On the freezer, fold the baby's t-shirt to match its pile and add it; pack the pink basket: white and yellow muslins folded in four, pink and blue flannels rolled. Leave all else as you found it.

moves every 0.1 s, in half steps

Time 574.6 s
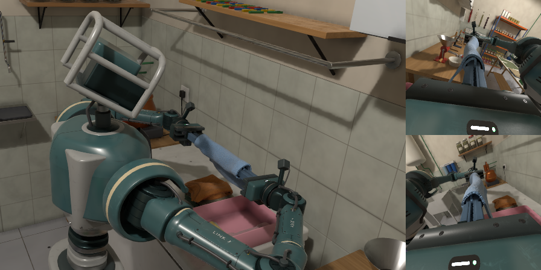C522 R537634517448500585585508552003e544629399 L511634559553500415415491447003e407633616

R498504499517500473500 L498504499517500473500
R498506499517500473500 L498504499519500471500
R498506499517500473500 L497506497517500470500
R498504499519500471500 L498504499516500471500
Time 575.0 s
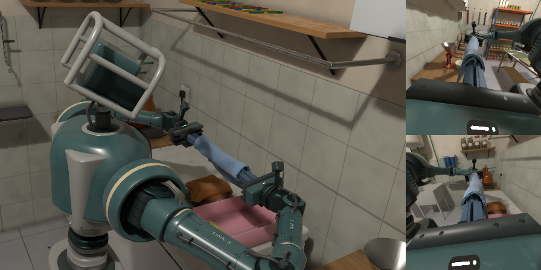C522 R537635516448500585584484551003e543631398 L511635559553500415416517448003e407633616

R498504499519500471500 L498504499517500473500
R498504499517500473500 L498504499519500471500
R498506499516500474500 L498506499516500474500
R499504502511500483500 L498504499510500485500
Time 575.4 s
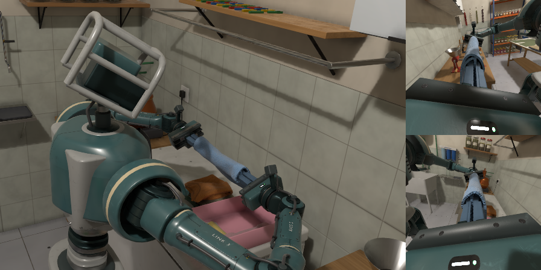C522 R537637516448500585578460548003e543632398 L510636558553500415422540451003e407635616

R499500502
L499500502501500498500
hold
hold
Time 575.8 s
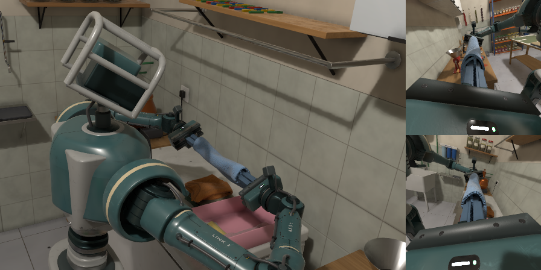C522 R536637516448500585577458547003e543632398 L510637559553500415423542452003e407635616

hold
B500501500
B500502500
R500500500 B499504500
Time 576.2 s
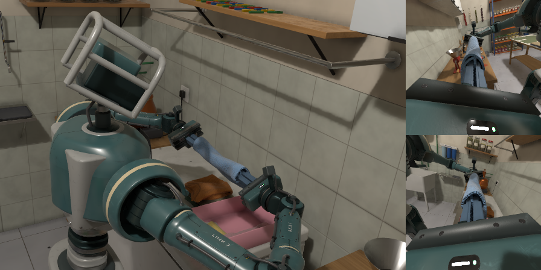C522 R536637517448500585577458547003e543632399 L510637559553500415423542452003e406635616

B499506500
B499508500
B498510500
B497512500
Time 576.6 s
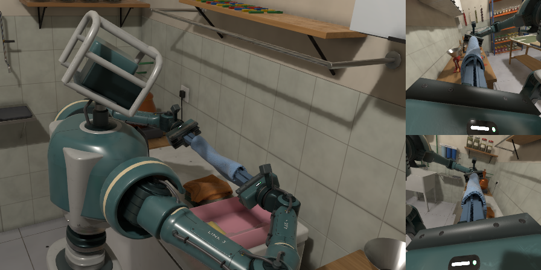C522 R534637519448500585577458547003e540632401 L508637561553500415423542452003e404635619

B497514500
B497516500
B497517500
B497519500
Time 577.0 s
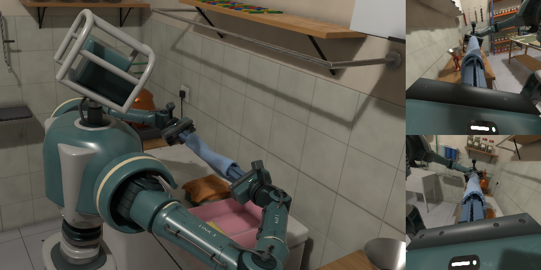C522 R529637524448500585577458547003e536632406 L503637566553500415423542452003e399635624

B496521500
L500500500 B496523500
B496525500
B495527500
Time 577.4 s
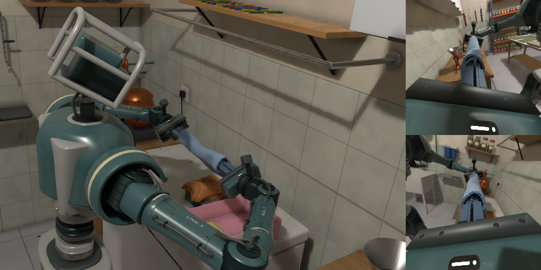C522 R523637532448500585577458547003e529632414 L496637574553500415423542452003e393635631

B495528500
B495529500
B494531500
B494532500
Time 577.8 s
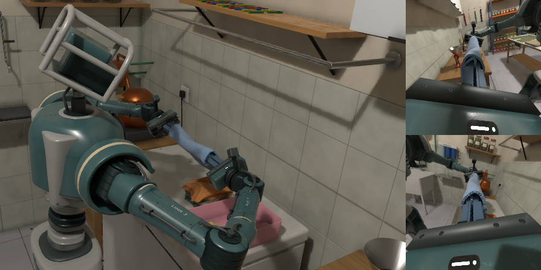C522 R514637541448500585577458547003e520632424 L487637584553500415423542452003e384635641

B494533500
B494534500
B493535500
B493536500
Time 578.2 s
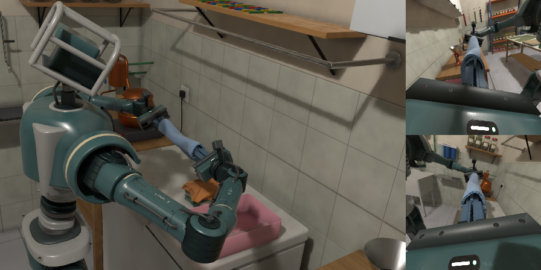C522 R505637551448500585577458547003e510632435 L478637593553500415423542452003e374635652

B493538500
B493539500
B493538500
B493538500
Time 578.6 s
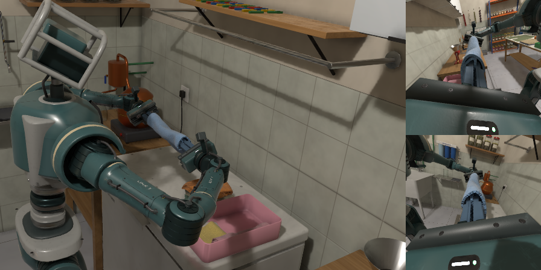C522 R492637566448500585577458547003e498632447 L465637608553500415423542452003e362635665

B493539500
B493540500
B493541500
B493540500
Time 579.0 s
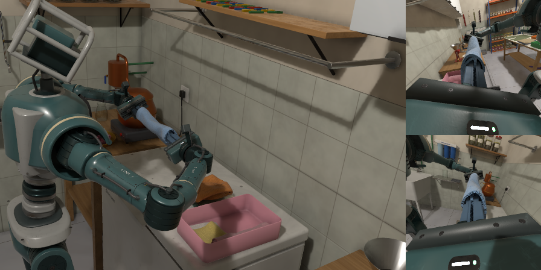C522 R480637579448500585577458547003e486632460 L454637621553500415423542452003e350635678

B492540500
B492540500
B493540500
B493540500
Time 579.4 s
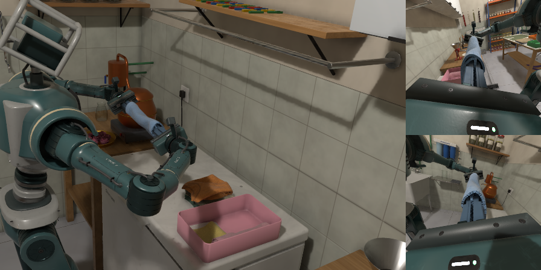C522 R469637590448500585577458547003e474632474 L443637632553500415423542452003e338635691

B493540500
B493539500
B493538500
B493537500
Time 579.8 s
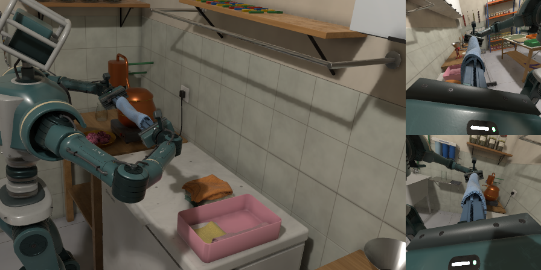C522 R456637605448500585577458547003e462632487 L430637647553500415423542452003e326635704

B493536500
B493535500
B494534500
B494534500
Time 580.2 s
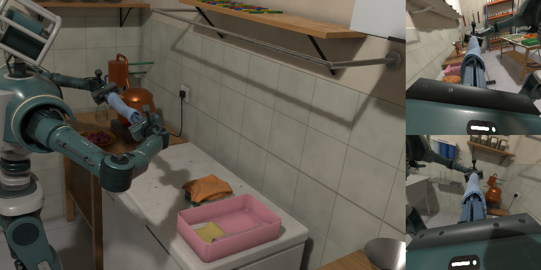C522 R445637616448500585577458547003e452632498 L419637659553500415423542452003e315635716

B494533500
B494532500
B495530500
B495528500
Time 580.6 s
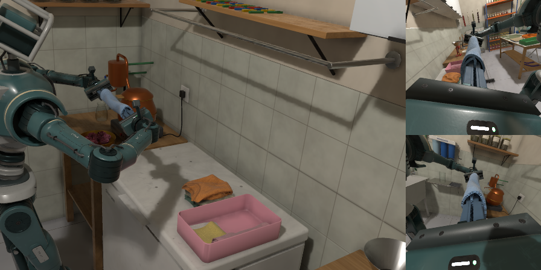C522 R437637626448500585577458547003e442632509 L410637668553500415423542452003e306635727

B495527500
B495525500
B496523500
B496522500
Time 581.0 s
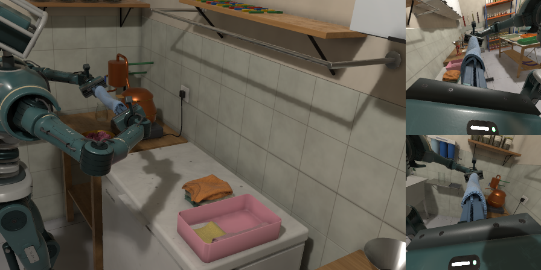C522 R428637636448500585577458547003e435632517 L401637678553500415423542452003e298635735

B496520500
B496518500
B497517500
B498515500
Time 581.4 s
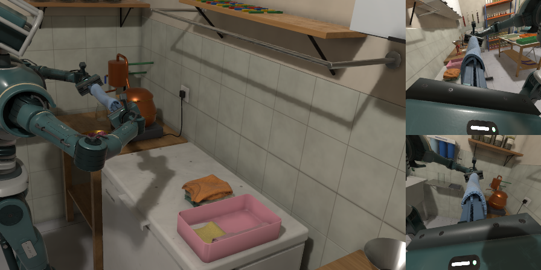C522 R422637642448500585577458547003e429632524 L396637684553500415423542452003e292635741

B498512500
B498510500
B498509500
B499507500
